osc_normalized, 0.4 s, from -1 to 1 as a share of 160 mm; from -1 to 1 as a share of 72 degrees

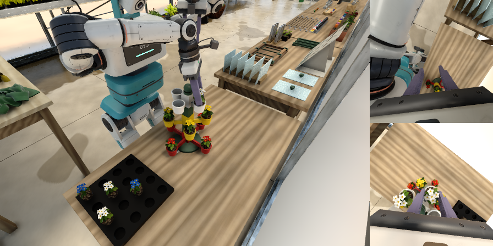R 450 -1 311, 21 12 -97, 49 -87 0, 42. L 199 260 409, 0 0 -100, 86 51 0, 50. Base. Camera 787 -501 749, -46 56 -69, 77 64 0

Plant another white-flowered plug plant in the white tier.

[0.001, 0.000, -0.015, 0.000, 0.000, 0.000, 0.17, 0.000, 0.000, 0.000, 0.000, 0.000, 0.000, 0.22, 0.000, 0.000, 0.000]
